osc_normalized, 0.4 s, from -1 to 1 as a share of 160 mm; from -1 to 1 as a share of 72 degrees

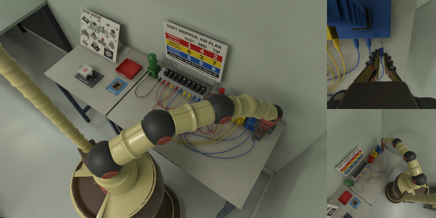R 772 -180 906, -1 0 -100, 32 -95 0, 12. Base. Camera 109 -364 2135, 24 47 -85, 81 -57 -9

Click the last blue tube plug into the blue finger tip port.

[0.015, 0.007, -0.011, 0.000, 0.000, 0.000, 1.00, 0.000, 0.000, 0.000]
